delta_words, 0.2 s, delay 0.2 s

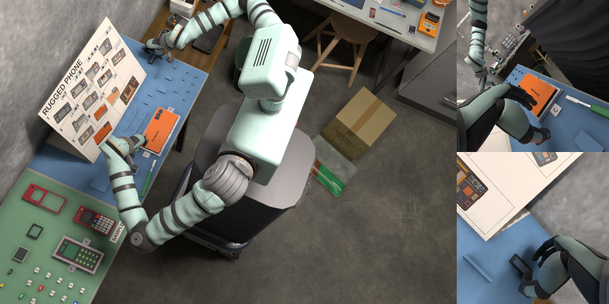R -48 1475 985, 0 100 0, -93 0 38, 13, tips 14 22 91, 15 57 92, 5 36 62. L -74 1433 560, 0 100 0, -55 1 -84, 45, tips 12 -11 104, 18 -68 106, 4 -69 106. Base. Camera 2297, 16 92 37, 98 -17 0

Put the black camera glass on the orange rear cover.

R right 0 tipaway 0 open 1t500500500i500500500m500500500 L left 26 down 1 near 40 ccw 32 close 1t500500500i500500499m500500500 B500500500
